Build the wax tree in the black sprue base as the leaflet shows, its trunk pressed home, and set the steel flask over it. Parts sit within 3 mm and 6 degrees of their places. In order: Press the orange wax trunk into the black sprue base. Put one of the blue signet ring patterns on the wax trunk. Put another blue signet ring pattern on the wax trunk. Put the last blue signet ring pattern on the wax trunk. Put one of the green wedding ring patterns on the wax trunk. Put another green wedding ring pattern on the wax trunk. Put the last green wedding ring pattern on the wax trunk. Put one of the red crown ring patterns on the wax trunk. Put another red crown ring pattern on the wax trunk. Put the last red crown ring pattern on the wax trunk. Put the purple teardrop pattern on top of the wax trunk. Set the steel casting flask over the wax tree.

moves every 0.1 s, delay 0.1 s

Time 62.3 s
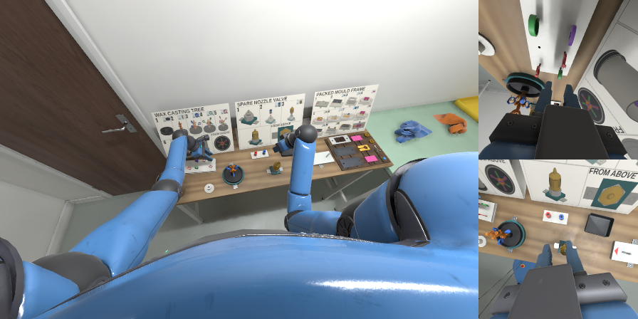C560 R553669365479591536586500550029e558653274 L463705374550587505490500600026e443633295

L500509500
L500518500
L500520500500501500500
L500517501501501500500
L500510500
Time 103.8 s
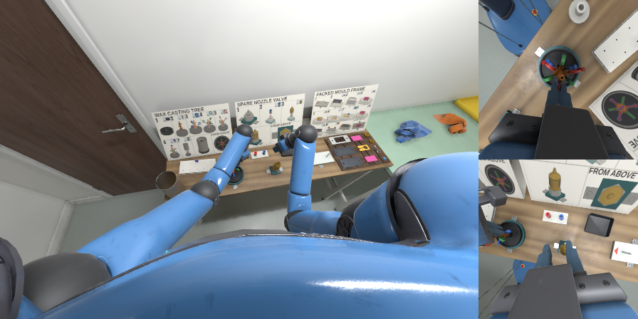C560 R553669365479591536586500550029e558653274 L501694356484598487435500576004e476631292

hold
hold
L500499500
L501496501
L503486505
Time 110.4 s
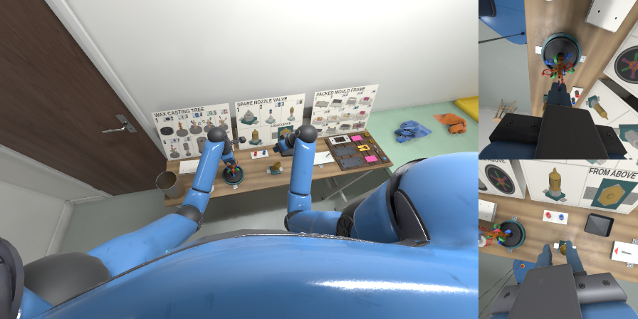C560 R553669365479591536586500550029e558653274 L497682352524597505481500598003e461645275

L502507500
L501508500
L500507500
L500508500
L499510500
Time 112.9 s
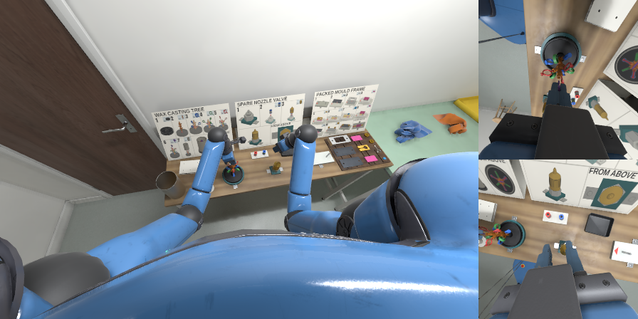C560 R553669365479591536586500550029e558653274 L497683353524597505481500598003e461645275

L500509500
L500511500
L500510500
L500507500
hold
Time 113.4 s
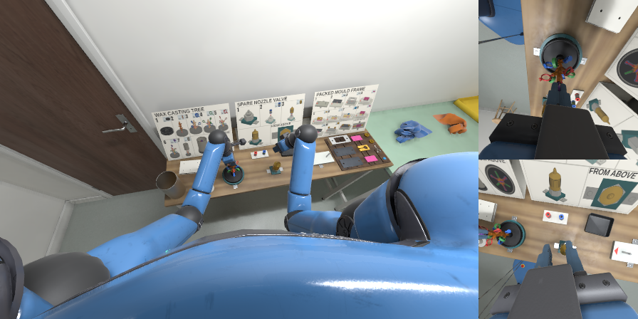C560 R553669365479591536586500550029e558653274 L497687353524597505481500598003e461646275

L501501500
hold
L501501500500500500523
hold
hold
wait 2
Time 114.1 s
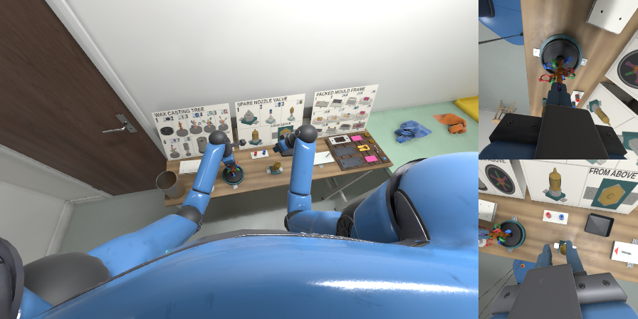C560 R553669365479591536586500550029e558653274 L498687353523597505481500598010e461646275

hold
L499497500500500500503
L498487500
L493477498502501500500
L475479492505507502500
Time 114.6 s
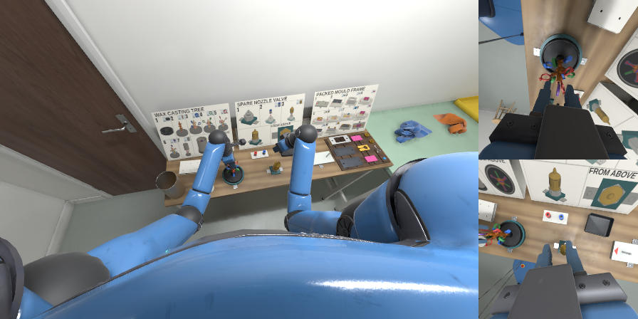C560 R553669365479591536586500550029e558653274 L497685353523597505481500598029e461645275

L455486486507514506500
L444492484509518510500
L440496483510521513500
L439497482509523517500
L439497482508524520500
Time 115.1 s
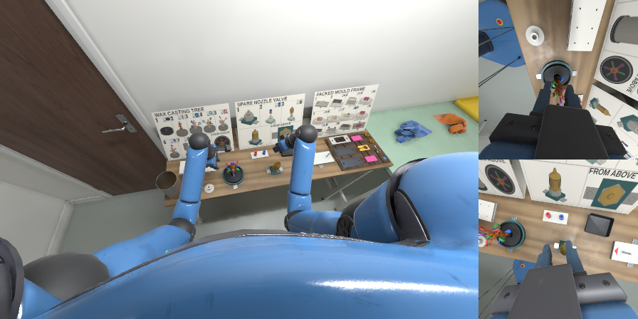C560 R553669365479591536586500550029e558653274 L474678346513598515508484598029e454650264

L439497483505526521500
L438497483502527521500
L438496483502527520500
L439496482503526518500
L440496482503525515500
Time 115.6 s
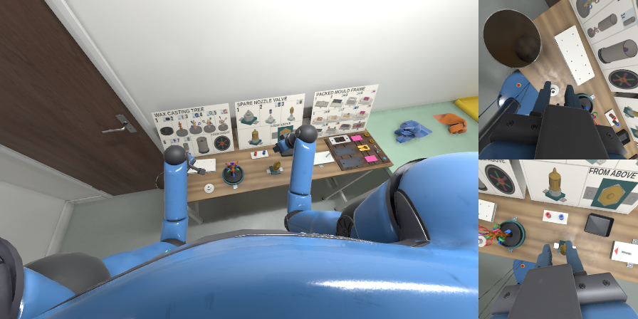C560 R553669365479591536586500550029e558653274 L440676336487596524559488580029e449654249

L441496482502524513500
L444497483502521509500
L449498485502517506500
L464505489501511504500
L480511494501505502500
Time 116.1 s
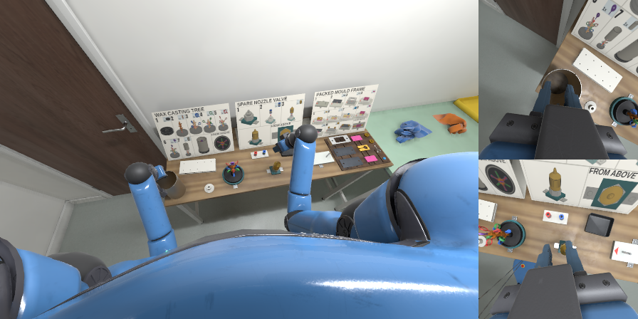C560 R553669365479591536586500550029e558653274 L409674327482591536588499548029e449655239

L491509498
hold
hold
hold
hold
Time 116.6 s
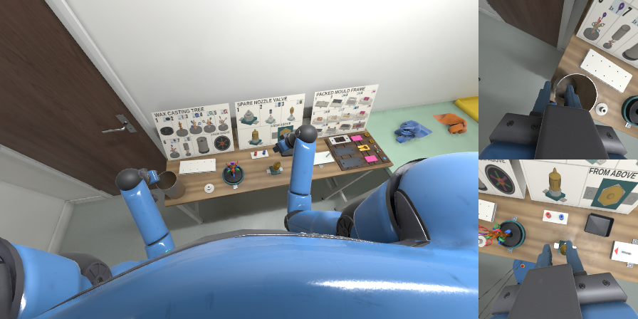C560 R553669365479591536586500550029e558653274 L404677325482591538590500544029e449655237

hold
L500500499500501500500
hold
hold
hold
L499508500
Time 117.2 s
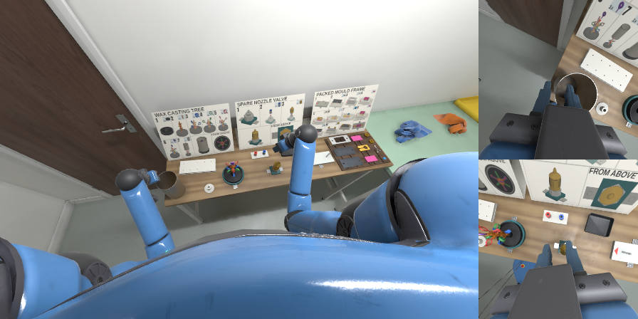C560 R553669365479591536586500550029e558653274 L404677325482591538590500543029e449655237

L499517500
L499522500
L499522500
L500520500
L500517500
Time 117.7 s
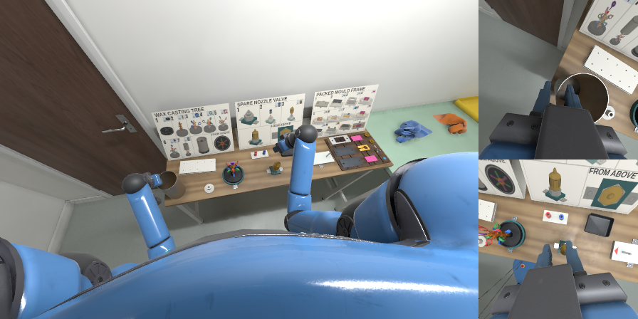C560 R553669365479591536586500550029e558653274 L404687325482591538590500543029e451655235

L500509500
L500502499
hold
L500500500500500500470
hold
hold
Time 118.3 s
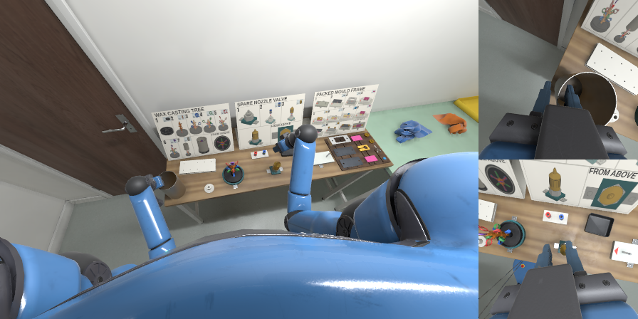C560 R553669365479591536586500550029e558653274 L404691325482591538590500543029e451655234

hold
hold
hold
hold
hold
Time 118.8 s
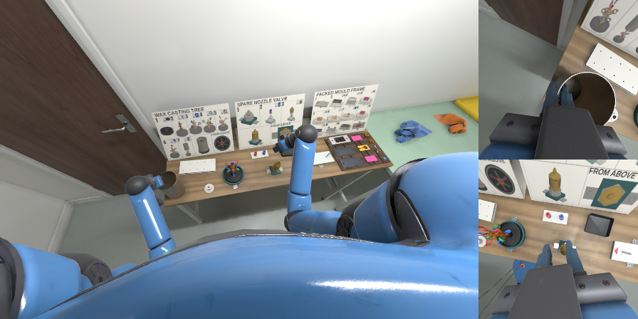C560 R553669365479591536586500550029e558653274 L404691325483591538590499543009e451655234

L500487500
L501474500
L506461503501502501500
L510452505503505501500
L513446506505507501500
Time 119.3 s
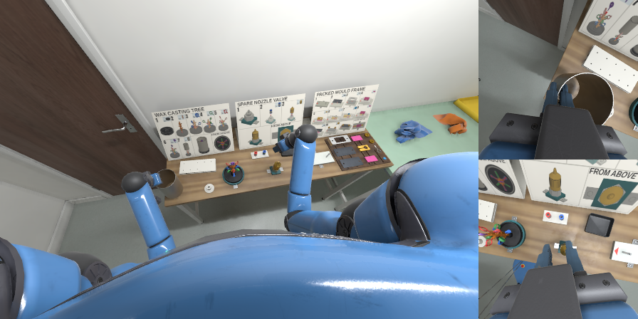C560 R553669365479591536586500550029e558653273 L405682325482591537591501542008e451655236

L515445507506508501500
L519448510506510502500
L526453512507512503500
L535461516507513502500
L542469518505513501500
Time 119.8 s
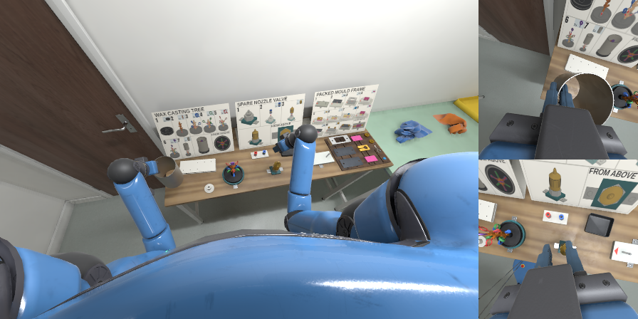C560 R553669365479591536586500550029e558653273 L414655330485586548597502525008e447654244

L547479519504513500500
L550488520503513498500
L551495520501513498500
L551497519500512498500
L551498519499512498500
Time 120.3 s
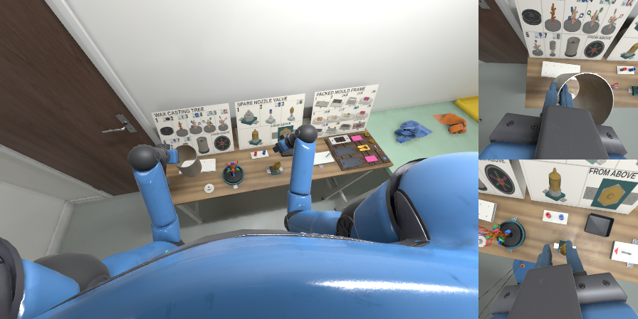C560 R553669365479591536586500550029e558653273 L439646341497584554600502501008e448653252

L551498519499512498500
L551498519499511498500
L552498518498510498500
L551497518496509499500
L548498517494507499500
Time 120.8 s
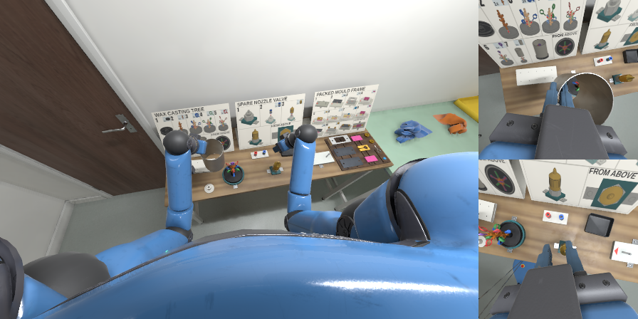C560 R553669365479591536586500550029e558653273 L467647351509586550598501481008e454651263

L539498513493505499500
L528497509494504500500
L515497504
hold
hold
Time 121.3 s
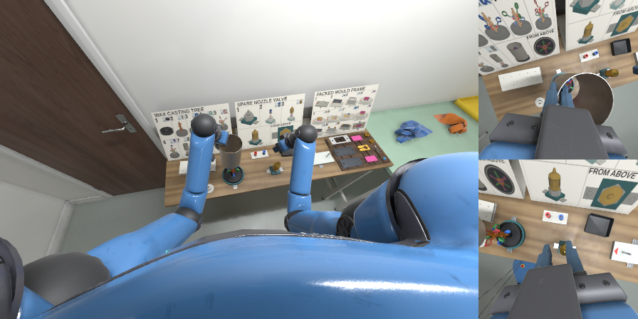C560 R553669365479591536586500550029e558653273 L485648358512591540596500472008e461645275

hold
hold
L501497499499500498500
L502501499498500497500
L502507499497500495500
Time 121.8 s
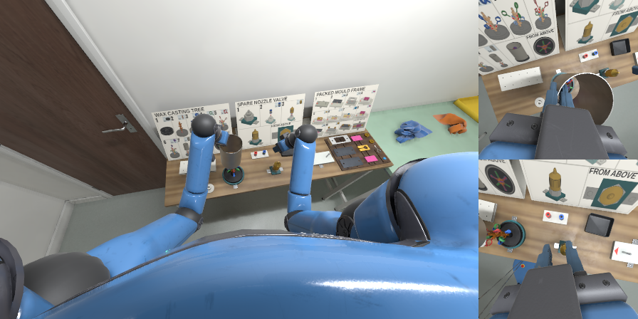C560 R553669365479591536586500550029e558653273 L486647358513591540596499472008e461645275

L501516499497500494500
L500525498
L500530498
L501533498
L501534498
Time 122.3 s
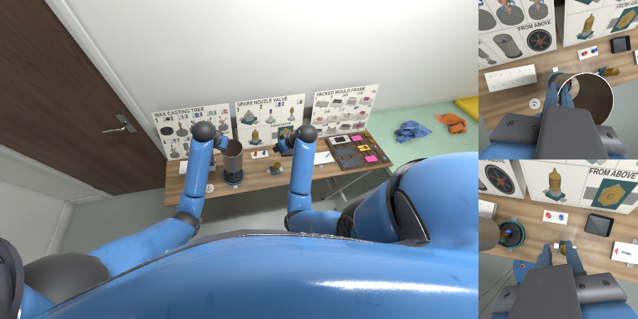C560 R553669365479591536586500550029e558653273 L486659358517591537596493472008e459648270

L500534498
L500531498
L500527499
L500518498
hold
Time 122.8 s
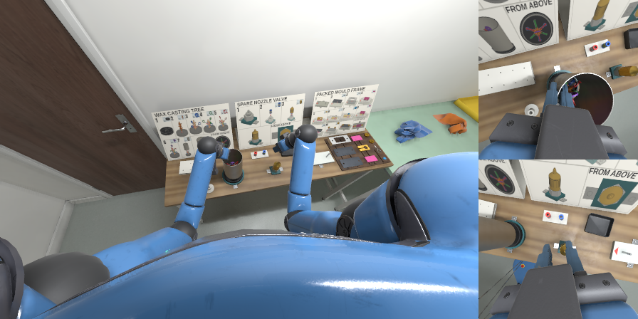C560 R553669365479591536586500550029e558653273 L486678358517591537596493472008e457651263

hold
L501497499
hold
L501499499500500500500
L501500499501501502500
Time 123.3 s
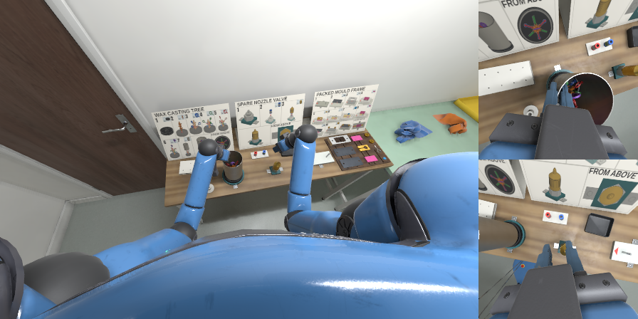C560 R553669365479591536586500550029e558653273 L486681358517591537596493472008e457651262

L502502499501501503500
L502503499500500502500
L502502498
L501501498
L501500499500500499500
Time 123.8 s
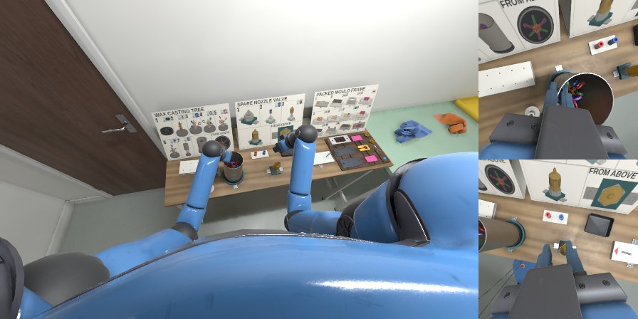C560 R553669365479591536586500550029e558653273 L487683358513592538596498472008e457651262

L501500499
L501501499
L499502499500500498500
L498503500499500496500
L497505500499500495500
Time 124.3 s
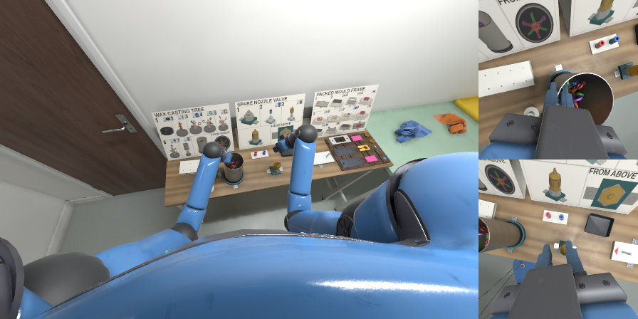C560 R553669365479591536586500550029e558653273 L487685358513592538596498471008e457651261

L497504500
L498502499
L499500499
L500500499500500499500
hold
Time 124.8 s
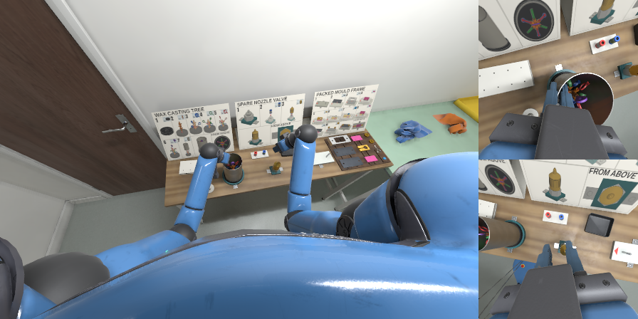C560 R553669365479591536586500550029e558653274 L486687358517591537596494471008e456651261

hold
L500502500500500500515
hold
hold
hold
hold
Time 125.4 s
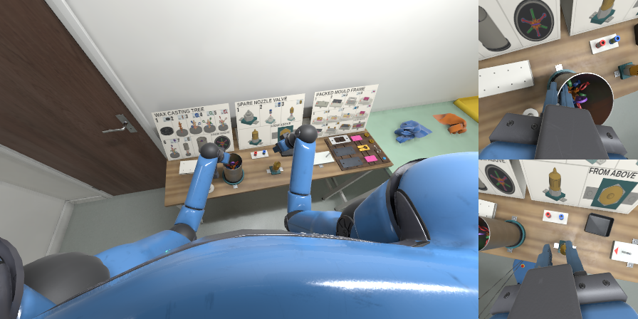C560 R553669365479591536586500550029e558653274 L486687358517591537596494471008e456651261

hold
hold
hold
hold
hold
L500492499
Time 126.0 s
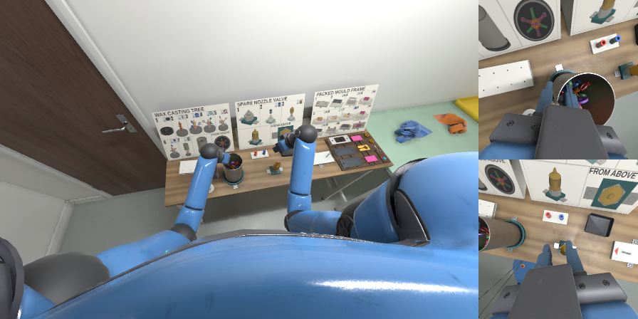C560 R553669365479591536586500550029e558653274 L486688358517591537596494471023e456651261

L500479499
L499467497
L498459491
L497459487
L497465487
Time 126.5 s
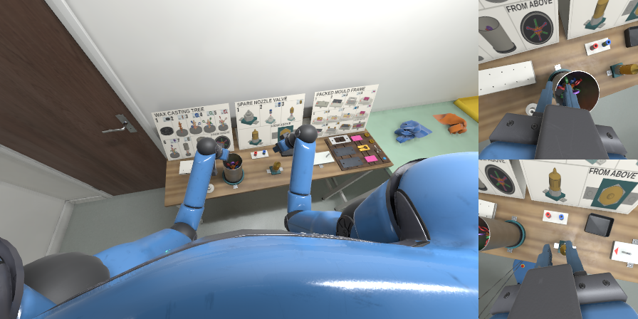C560 R553669365479591536586500550029e558653274 L485674356517591538596494471023e457651262

L497477490
L499491495499500500500
L500498499
hold
hold
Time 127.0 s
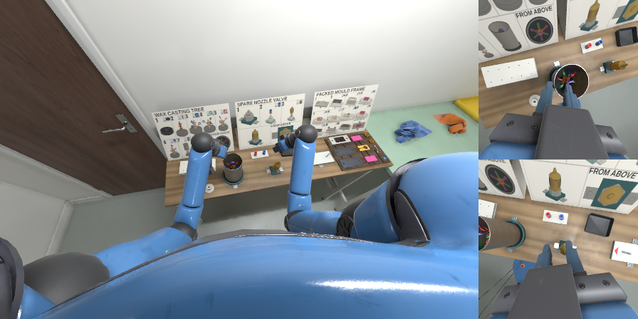C560 R553669365479591536586500550029e558653274 L484664352517591537596494472023e457650264

hold
hold
hold
hold
hold
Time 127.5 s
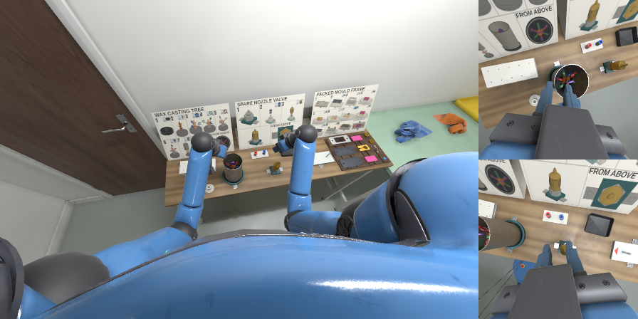C560 R553669365479591536586500550029e558653274 L484664352517591537596494472023e457650264

hold
hold
hold
hold
hold
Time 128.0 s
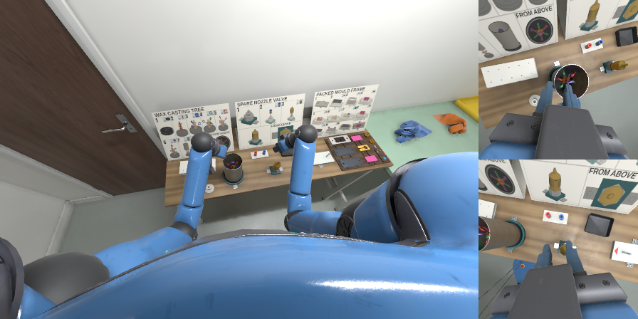C560 R553669365479591536586500550029e558653274 L484664352517591537596494472023e457650264

done
